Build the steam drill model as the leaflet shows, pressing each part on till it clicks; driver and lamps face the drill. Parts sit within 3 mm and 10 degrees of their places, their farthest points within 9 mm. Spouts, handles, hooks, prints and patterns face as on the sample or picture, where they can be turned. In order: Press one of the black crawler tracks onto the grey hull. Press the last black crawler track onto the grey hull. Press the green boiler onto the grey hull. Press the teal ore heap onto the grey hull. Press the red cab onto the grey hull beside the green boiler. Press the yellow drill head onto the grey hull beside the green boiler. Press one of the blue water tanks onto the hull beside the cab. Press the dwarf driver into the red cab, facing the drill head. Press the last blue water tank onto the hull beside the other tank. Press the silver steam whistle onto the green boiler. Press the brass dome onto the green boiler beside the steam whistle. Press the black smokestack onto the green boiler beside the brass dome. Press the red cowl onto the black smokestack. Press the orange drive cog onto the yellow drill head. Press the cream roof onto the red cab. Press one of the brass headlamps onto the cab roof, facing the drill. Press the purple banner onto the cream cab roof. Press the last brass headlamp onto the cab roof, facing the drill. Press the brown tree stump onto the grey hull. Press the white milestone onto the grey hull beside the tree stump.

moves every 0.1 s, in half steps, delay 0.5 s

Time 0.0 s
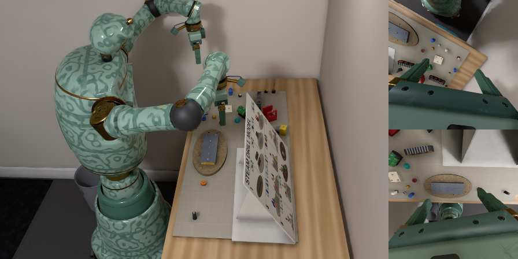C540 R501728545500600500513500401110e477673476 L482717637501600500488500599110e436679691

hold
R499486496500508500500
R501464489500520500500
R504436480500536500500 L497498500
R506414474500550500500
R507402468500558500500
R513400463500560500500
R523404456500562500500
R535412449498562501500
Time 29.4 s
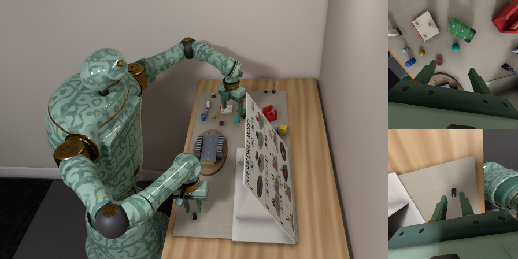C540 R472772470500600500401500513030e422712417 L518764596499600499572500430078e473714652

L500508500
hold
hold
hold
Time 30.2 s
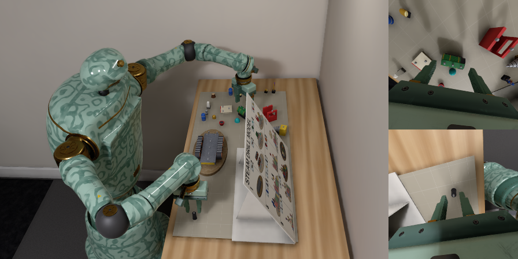C540 R472772470500600500401500513030e423712417 L530768608500600500557500418078e473717652

L498540501500500497500
L499526498
L499514498
hold
L498500501
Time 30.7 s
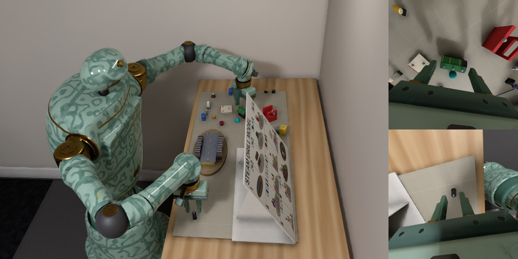C540 R472772470500600500401500513030e423712417 L529774608500600500557500418078e472719652

L498498501500500500460
L500498500500500500460
L500498500500500500460
L500498500500500500490
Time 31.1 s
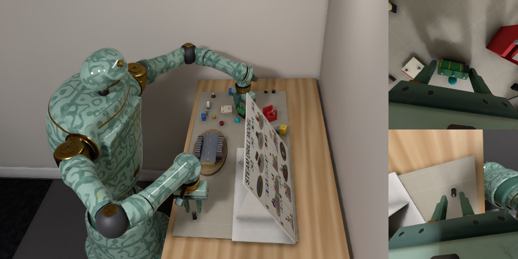C540 R472772470500600500401500513030e423712417 L530779608501600500557500418078e472721652

L498498501500500500490
L497498500500500500490
hold
L500500500
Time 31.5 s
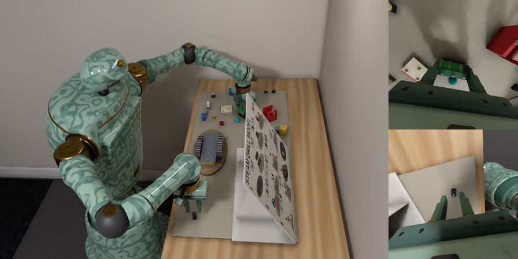C540 R472772470500600500401500513030e423712417 L530779608501600500557500418061e472721652

L500496500
L497476497500502500500
L492456491500506500500
L477446467500516500500
L459446440498524501500
L445460420498528501500
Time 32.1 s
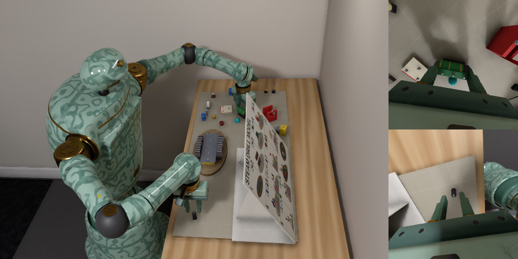C540 R472772470500600500401500513030e423712417 L530779608501600500557500418061e472721652

L439476413500530500500
L435488408501532502500e526492472
L435494406500532503500e533492461
L435496406498530501500
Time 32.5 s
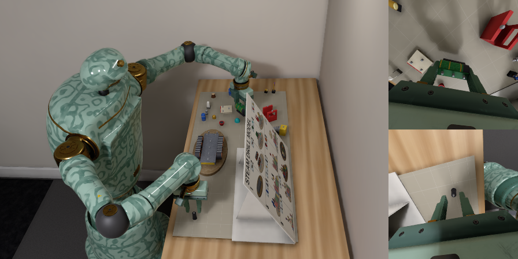C540 R472772470500600500401500513030e423712417 L526770603501600500550500413061e472719652

L436496407498530501500
L434496407498532501500
L435498408498532501500
L439500413498528501500
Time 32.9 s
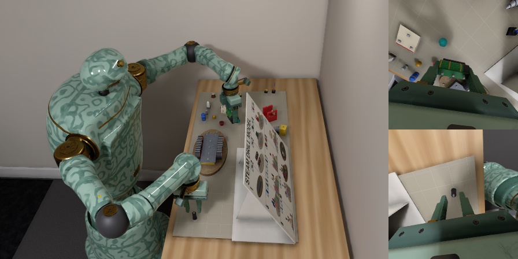C540 R472772470500600500401500513030e423712417 L515766587501600500532500405061e476717648

L444504419498526501500
L458514439500520500500
L472520461500514500500
L486518483
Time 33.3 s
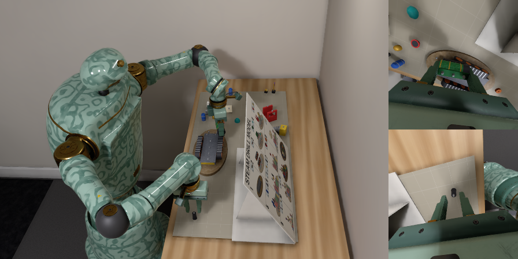C540 R472772470500600500401500513030e423712417 L500765565501600500506500400061e484716637

L495514497
hold
hold
hold
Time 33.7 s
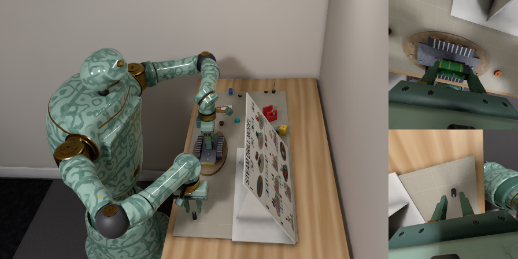C540 R472772470500600500401500513030e423712417 L489767549500600501489501401061e491717622

hold
hold
L500504500
L500508500500500497500
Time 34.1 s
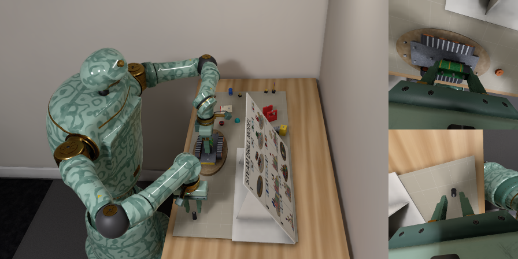C540 R472772470500600500401500513030e423712417 L488770548500600500487500401061e491720620

L498510501
L498508501
L498508501
L500508500
L500510500
L500514500
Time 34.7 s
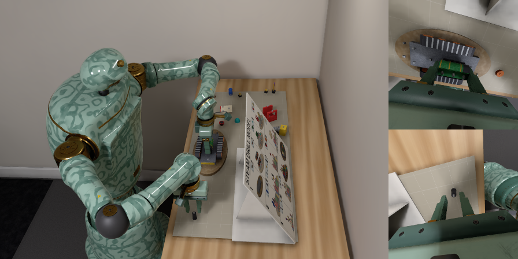C540 R472772470500600500401500513030e423712417 L488771548501600500487500401061e491720620

L500520500
L500524500
L500526500
hold
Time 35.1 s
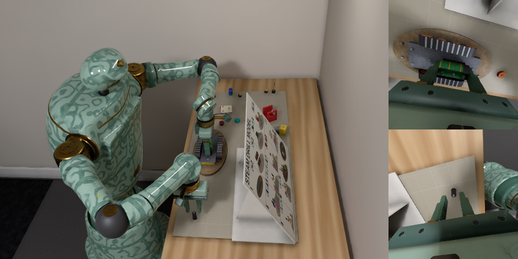C540 R472772470500600500401500513030e423712417 L488773548501600500487500401061e491722620

hold
L500514500
L500504500
L500500500
L500500500500500500510
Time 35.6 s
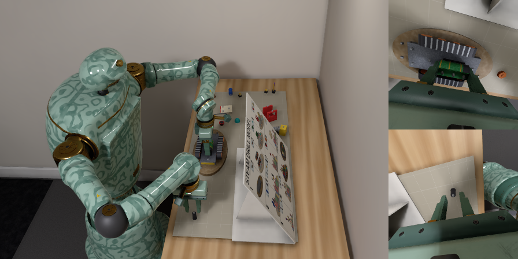C540 R472772470500600500401500513030e423712417 L488773548501600500487500401061e491722620

hold
hold
hold
hold
hold
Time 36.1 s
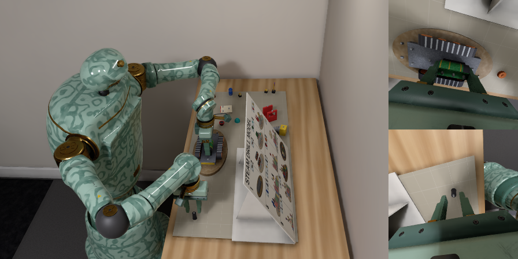C540 R472772470500600500401500513030e423712417 L488773548501600500487500401061e491722620

L498496501
L498478501
L501454502
L506430510500490500500
L516420525500476500469
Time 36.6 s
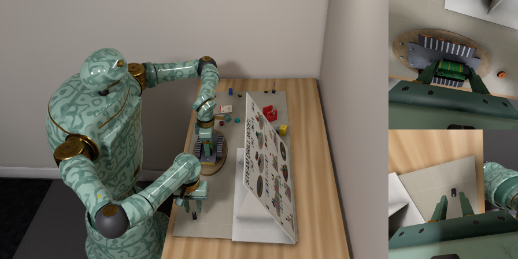C540 R472772470500600500401500513030e423712417 L488773548501600500487500401071e491722620

L533442554501464502500
L548472578501456502500
L555502589500452503500
L555520589500452500500
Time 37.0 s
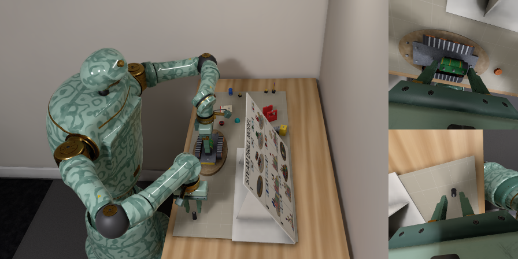C540 R472772470500600500401500513030e423712417 L489767549501600500488500401071e491718620

L555528589502452499500
L555530589502452499500
L555534589500452500500
L554534588500454500500
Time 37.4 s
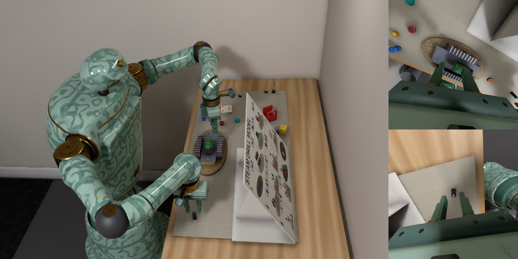C540 R472772470500600500401500513030e423712417 L495756559501600500512500401040e488709630

L552534582500456500500
L547536573502458499500
L533536554502468499500
L519532531502480499500
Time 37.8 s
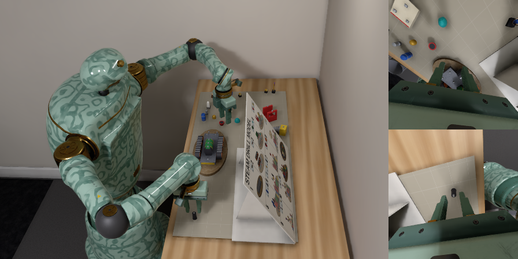C540 R472772470500600500401500513030e422712417 L507762578500600500546500411040e479712645

L507524515502490499500
L503514503
L500506500
hold
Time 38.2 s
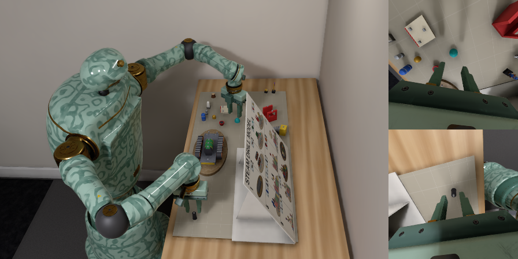C540 R472772470500600500401500513030e422712417 L520770597500600500575500434040e473715652

hold
hold
hold
L497514500
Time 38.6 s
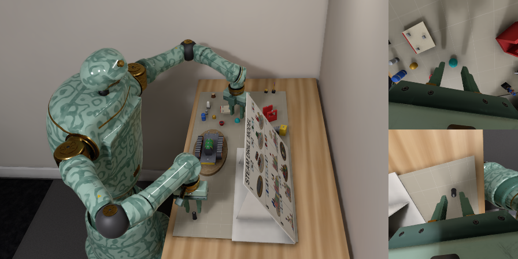C540 R472772470500600500401500513030e423712417 L522775600500600500579500439040e472717653

L496528498
L497530500
L497522500
L500512500
L500508500500500500460
hold
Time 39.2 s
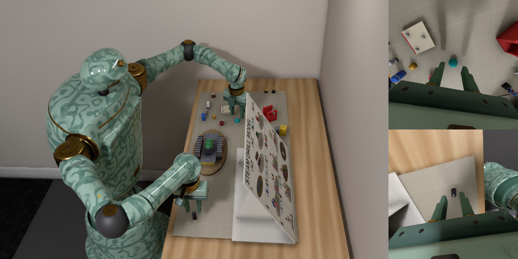C540 R472772470500600500401500513030e423712417 L521776600500600500579500439040e472718653

hold
hold
hold
hold
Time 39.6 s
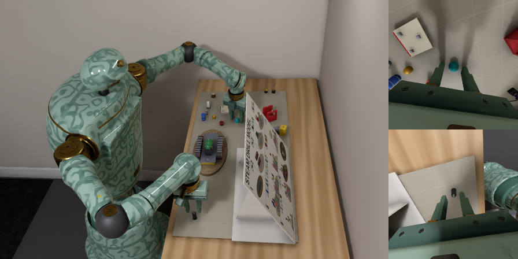C540 R472772470500600500401500513030e423712417 L521781600500600500579500439040e472719652

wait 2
L499496498
L492480491
L485462476500498500500
L469454448500494500500
L454454421498492501500
L445458405498492501500
L441462400500490500500
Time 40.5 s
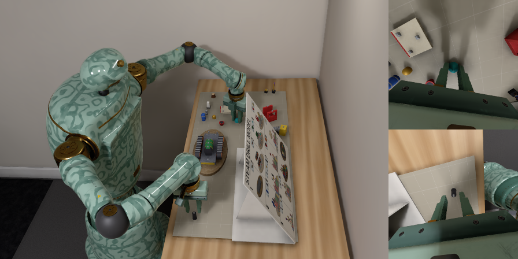C540 R472772470500600500401500513030e423712417 L521782600500600500579500439022e472720652

L441464400500490500500
L440464399498492501500
L441466400500492503500
L441466400498490501500
